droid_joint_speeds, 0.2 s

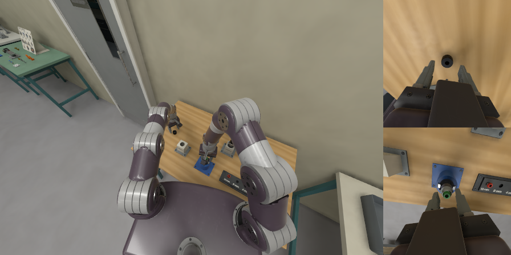R joints -31 35 22 109 0 14 31, 355 -10 141, 0 0 -100, 0 -100 0, 40. L joints 9 78 7 49 0 46 36, 587 271 53, -1 0 -100, 71 -71 -1, 60. Torso joints 860. Base. Camera 17 16 878, 59 12 -80, 19 -98 0

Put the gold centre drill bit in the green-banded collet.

[0.02, -0.21, -0.05, 0.12, 0.00, 0.14, -0.02, 0.63, 0.00, -0.01, 0.01, 0.01, 0.00, -0.01, 0.00, 0.36, 0.000, 0.000, 0.000, 0.00]
